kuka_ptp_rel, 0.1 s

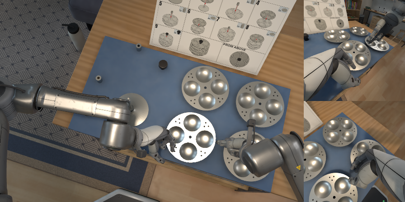R joints 32 58 -27 114 -117 94 -56, 526 -231 66, 6 65 -76, 27 -74 -61, 22, tips 15 31 134, 26 70 136, 6 70 135, -11 43 72. L joints 61 44 -74 114 -123 43 -98, 437 -64 39, -39 -52 -76, -91 37 21, 20, tips 14 -25 134, 16 -75 135, 7 -47 80, -11 -43 72. Torso joints 659. Base. Camera 314 -44 1039, 27 8 -96, 30 -95 0

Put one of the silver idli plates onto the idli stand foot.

R: PTP_REL {A1 0.36, A2 -0.78, A3 -0.67, A4 0.17, A5 -0.63, A6 0.21, A7 0.77}
R: GRIP(23.0)
L: PTP_REL {A1 -0.17, A2 -0.09, A3 -0.14, A4 -0.25, A5 -0.14, A6 -0.21, A7 -0.15}
L: GRIP(21.2)
